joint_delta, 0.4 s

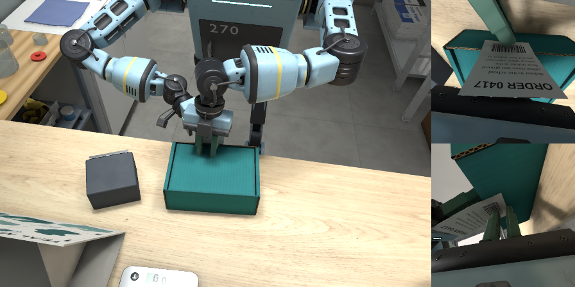R joints 84 44 -98 125 -29 -45 11, 489 -38 71, 77 62 -16, -19 -2 -98, 12. L joints 114 6 -92 80 81 -85 69, 542 -34 100, 21 -1 -98, 9 100 1, 25. Torso joints 444. Base. Camera 1080 55 765, -65 -8 -76, -15 99 3

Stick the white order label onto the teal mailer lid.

R514499490499501497508501 L511505512476504505459500 T499 B500500500
